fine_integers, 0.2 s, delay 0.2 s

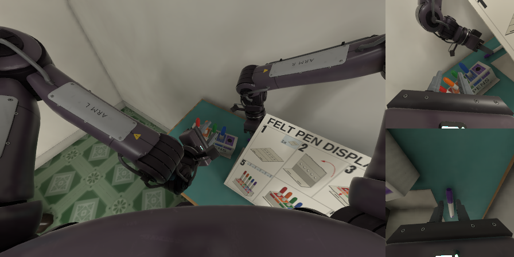R 415 -298 35, -34 -27 -90, 75 -66 -8, 30. L 387 -81 164, 79 -55 -26, -56 -46 -69, 38. Base. Camera 128 -5 535, 59 -3 -81, -6 -100 0
41511,-29845,3502,26927,12472,-6507,2953,38703,-8069,16358,-18384,15607,-18309,3759,0,0,0

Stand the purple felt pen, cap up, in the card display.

41421,-29899,1681,26930,12477,-6494,2953,38721,-8082,16351,-18388,15606,-18309,3758,13,-6,-1
